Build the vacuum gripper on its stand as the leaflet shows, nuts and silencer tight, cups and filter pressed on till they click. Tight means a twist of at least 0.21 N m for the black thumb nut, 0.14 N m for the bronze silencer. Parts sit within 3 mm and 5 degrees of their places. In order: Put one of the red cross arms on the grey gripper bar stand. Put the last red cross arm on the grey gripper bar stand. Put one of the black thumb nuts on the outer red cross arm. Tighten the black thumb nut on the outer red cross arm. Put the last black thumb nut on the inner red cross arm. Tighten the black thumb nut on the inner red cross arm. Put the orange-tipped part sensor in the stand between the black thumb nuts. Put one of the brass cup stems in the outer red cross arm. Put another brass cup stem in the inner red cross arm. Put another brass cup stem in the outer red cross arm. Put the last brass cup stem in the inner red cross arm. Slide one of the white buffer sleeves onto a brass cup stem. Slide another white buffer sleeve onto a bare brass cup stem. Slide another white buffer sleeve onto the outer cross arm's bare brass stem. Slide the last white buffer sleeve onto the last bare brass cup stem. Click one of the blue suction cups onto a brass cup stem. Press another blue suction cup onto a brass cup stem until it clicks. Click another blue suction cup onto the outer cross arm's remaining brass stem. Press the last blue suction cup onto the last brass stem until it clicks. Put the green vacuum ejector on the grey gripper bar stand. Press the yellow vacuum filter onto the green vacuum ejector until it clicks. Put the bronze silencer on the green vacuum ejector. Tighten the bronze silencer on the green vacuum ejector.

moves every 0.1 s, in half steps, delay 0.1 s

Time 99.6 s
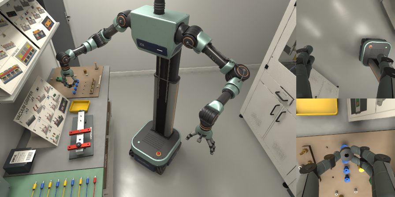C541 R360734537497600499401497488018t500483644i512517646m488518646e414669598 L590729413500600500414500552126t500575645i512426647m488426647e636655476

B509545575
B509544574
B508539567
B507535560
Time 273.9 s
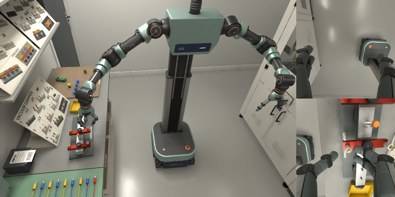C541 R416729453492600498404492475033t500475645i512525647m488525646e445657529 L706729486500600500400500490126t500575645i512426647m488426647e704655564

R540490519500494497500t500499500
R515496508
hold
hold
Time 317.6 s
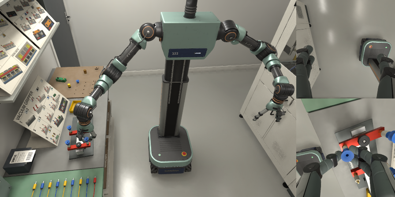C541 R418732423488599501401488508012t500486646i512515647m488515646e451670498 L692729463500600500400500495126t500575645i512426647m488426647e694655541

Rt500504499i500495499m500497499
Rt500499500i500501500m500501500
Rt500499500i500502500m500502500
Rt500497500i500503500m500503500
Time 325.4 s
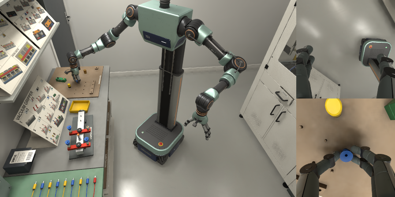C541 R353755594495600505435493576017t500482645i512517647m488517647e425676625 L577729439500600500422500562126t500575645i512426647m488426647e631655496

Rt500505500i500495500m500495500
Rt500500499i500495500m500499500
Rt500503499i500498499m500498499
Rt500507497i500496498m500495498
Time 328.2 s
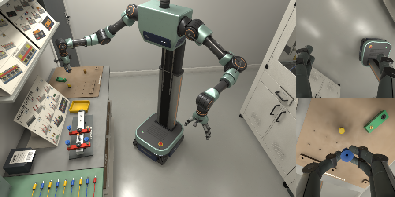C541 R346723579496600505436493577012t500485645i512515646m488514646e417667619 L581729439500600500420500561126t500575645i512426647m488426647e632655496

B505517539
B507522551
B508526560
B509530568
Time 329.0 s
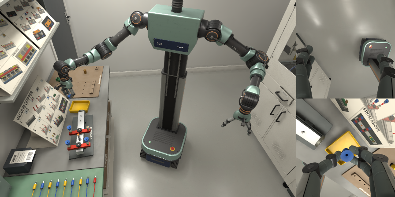C541 R382723489494600504412493547012t500485645i512515646m488514646e431667555 L652729447500600500403500526126t500575645i512426647m488426647e676654519

B508528566
B507525558
B507521549
B505515536
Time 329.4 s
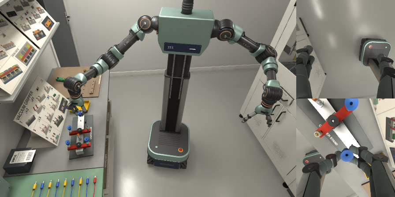C541 R407722456493600503406492532012t500485645i512515646m488514646e446667528 L681729459499600500401499510126t500575645i512426647m488426647e693654535

B503509523
hold
hold
hold
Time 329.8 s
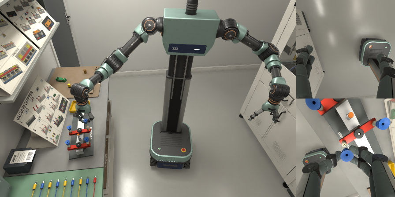C541 R411723451493600503405493529012t500485645i512515646m488514646e449667522 L685729462500600500400500507126t500575645i512426647m488426647e697654539

hold
hold
hold
hold
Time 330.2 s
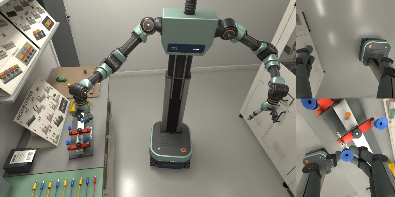C541 R411723451493600503405493529012t500485645i512515646m488514646e449667522 L685729462500600500400500507126t500575645i512426647m488426647e696655539

hold
hold
R501510502
R506522498501500502500
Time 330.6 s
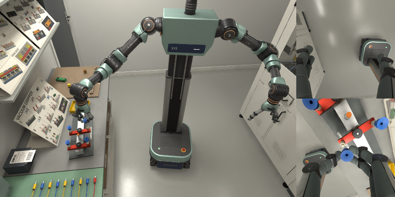C541 R411724451493600502405493529012t500485645i512515646m488514646e450668522 L685729462500600500400500507126t500575645i512426647m488426647e696655539

R507528496
R506526498500500503500
R503514500
hold
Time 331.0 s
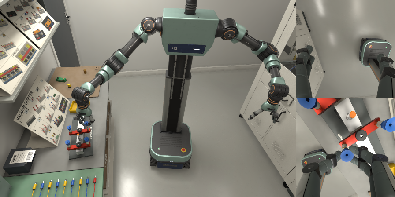C541 R412729450492600503405491530012t500485645i512515646m488514646e452669521 L685729462500600500400500507126t500575645i512426647m488426647e696655539

R500498503
hold
hold
R501500502
R501502502
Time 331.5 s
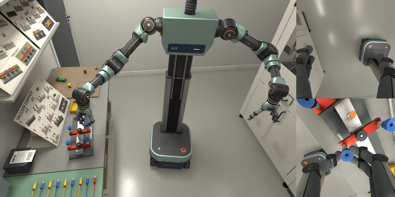C541 R412729451492600503405491530012t500485645i512515646m488514646e452670521 L685729462500600500400500507126t500575645i512426647m488426647e696655539

R500502503
R500502503
R500504503
R501504502
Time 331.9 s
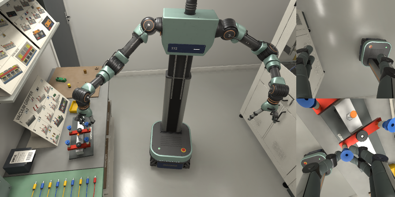C541 R412730451492600503405491529012t500485645i512515646m488514646e452670520 L685729462500600500400500507126t500575645i512426647m488426647e696655539

R501504502
R500506503
R500504503
R500504503
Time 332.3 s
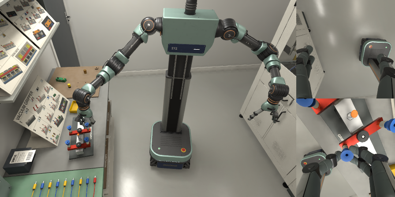C541 R412731451492600503405491530012t500485645i512515646m488514646e453670520 L685729462500600500400500507126t500575645i512426647m488426647e696655539

R500504503
R500506503
hold
hold
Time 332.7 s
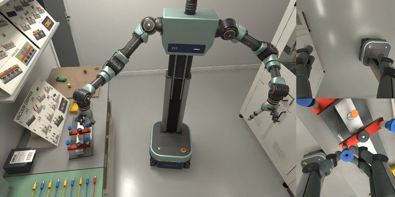C541 R412732450492600503405491529012t500485645i512515646m488514646e453670520 L685729462500600500400500507126t500575645i512426647m488426647e696655539

R498500501
hold
hold
hold
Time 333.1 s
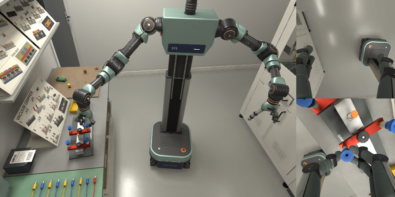C541 R412732450492600503405491529012t500485645i512515646m488514646e453670520 L685729462500600500400500507126t500575645i512426647m488426647e696655539

R500498503
hold
hold
hold
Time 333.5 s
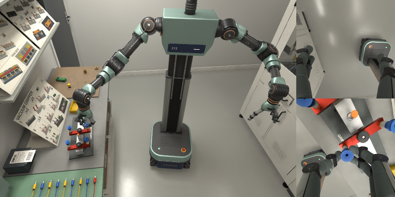C541 R412732450492600503405491529012t500485645i512515646m488514646e453670520 L685729462500600500400500507126t500575645i512426647m488426647e696655539

Rt500508497m500494498
Rt500504499i500496499m500497499
Rt500499500i500501500m500501500
Rt500499500i500502500m500502500
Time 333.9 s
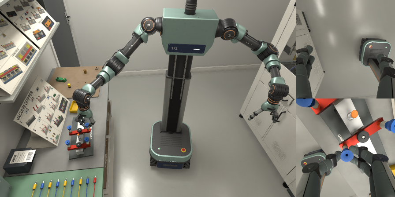C541 R412732450492600503405491529015t500484645i512516647m488515647e453670520 L685729462500600500400500507126t500575645i512426647m488426647e696655539

Rt500497500i500503500m500503500
Rt500496500i500504500m500504500
Rt500492500i500508500m500509500
Ri500506500m500507500
hold
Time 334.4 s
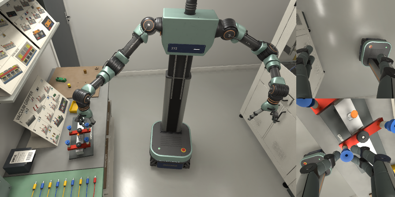C541 R412732450492600503405491530028t500477646i512522647m488522646e453670520 L685729462500600500400500507126t500575645i512426647m488426647e696655539

hold
hold
R504484505500504500500t500493500i500507500m500507500
R508462509500510500500
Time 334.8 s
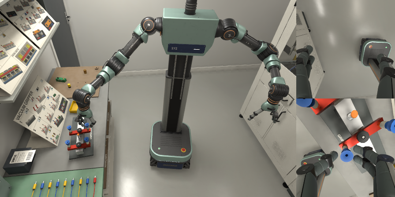C541 R413730451492600503405491531036t500473646i512526647m488526647e453670520 L685729462500600500400500507126t500575645i512426647m488426647e696655539

R525458532499526498500
R551476562497546497500t500498500m500502500
R572492583497558497500
R578496588499560496500
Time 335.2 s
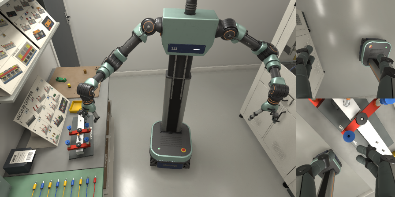C541 R422725461493600503418493556044t500469646i512530647m488530647e446671536 L685729462500600500400500507126t500575645i512426647m488426647e696654539

R580498587498562494500
R579498585496564495500
R572500578496558495500
R560498564498548494500
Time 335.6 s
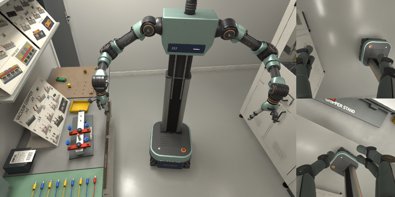C541 R438725479497600503449496586044t500469646i512530647m488530647e436659556 L685729462500600500400500507126t500575645i512426647m488426647e696655539

R541498544499532496500
R518498518
R504500505
hold
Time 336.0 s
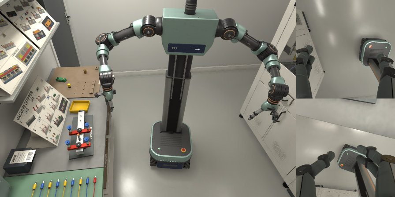C541 R444725484499600502461497592044t500469646i512530647m488530647e432651560 L685729462500600500400500507126t500575645i512426647m488426647e696655539

hold
B500497496
B499488486
B497476472
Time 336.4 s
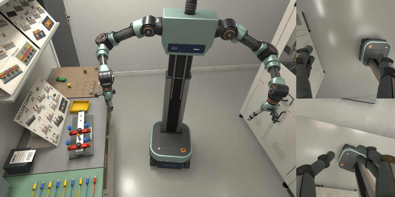C541 R440724488498600503464497593044t500469646i512530647m488530647e430650562 L680730459499600500401499510126t500575645i512426647m488426647e694655537

B495465459
B493456448
B492447438
B491442431
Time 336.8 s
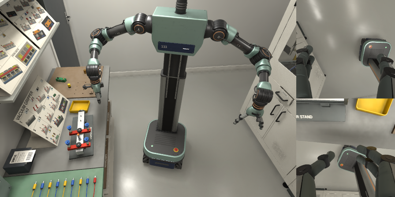C541 R412725510499600503477497597044t500469646i512530647m488530647e414650587 L647729449500600500403500524126t500575645i512426647m488426647e671655523

B490438426
B489438425
B489437424
B490440428
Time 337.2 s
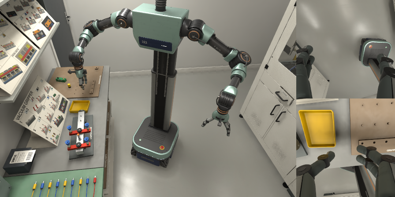C541 R375725559500600503502497600044t500469646i512530647m488530647e396650627 L587729441500600500412500547126t500575645i512426647m488426647e633654509

B491445433
B493453443
B495462455
B496472467
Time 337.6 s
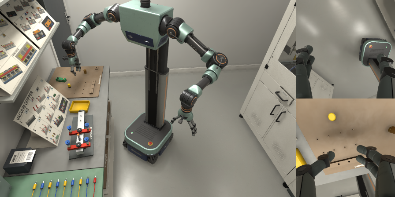C541 R357726592501600502516498599044t500469646i512530647m488530647e389650661 L550728445501600500420501559126t500575645i512426647m488426647e602655503

B498485481
hold
hold
hold
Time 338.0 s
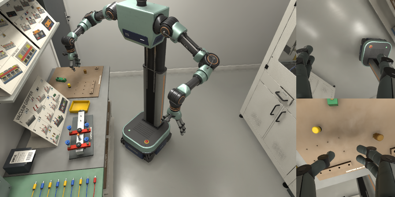C541 R356725599501600503520497598044t500469646i512530647m488530647e389650668 L543729445500600500422500562126t500575645i512426647m488426647e596655503

hold
hold
hold
hold
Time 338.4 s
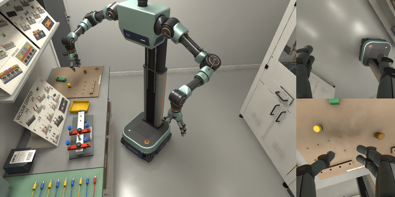C541 R355725599501600503520497598044t500469646i512530647m488530647e389650668 L543729445500600500422500562126t500575645i512426647m488426647e596655503

hold
hold
hold
R466500503
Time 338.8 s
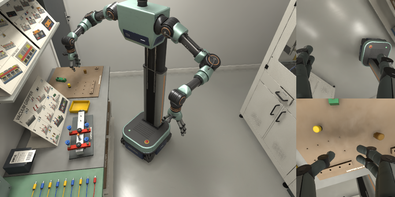C541 R356725599501600503520497598044t500469646i512530647m488530647e389650668 L543729445500600500422500562126t500575645i512426647m488426647e596655503

R429502506
R400502507
R382504507
R379506506
